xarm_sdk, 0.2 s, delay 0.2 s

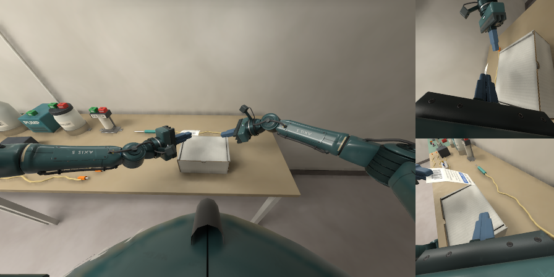R 575 -76 152, 31 76 -57, 93 -37 1, 0. L 509 78 210, 69 -67 -26, -34 1 -94, 0. Base. Head 0 45. Camera 111 -1 588, 71 0 -70, 0 -100 0
right.set_servo_cartesian([574.9, -75.6, 152.2, 178.7, -55.3, 69.1])
right.set_gripper_position(0)
left.set_servo_cartesian([509.3, 77.9, 210.1, -105.6, -12.8, -130.8])
left.set_gripper_position(1)
base.move(0.0, 0.0, 0.0)
head.move(-0.1, 44.8)

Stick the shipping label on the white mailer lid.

right.set_servo_cartesian([574.8, -75.2, 152.3, 178.5, -55.3, 69.4])
left.set_servo_cartesian([509.2, 78.3, 210.1, -105.5, -12.8, -130.8])
left.set_gripper_position(0)
base.move(-1.8, -16.5, 0.0)
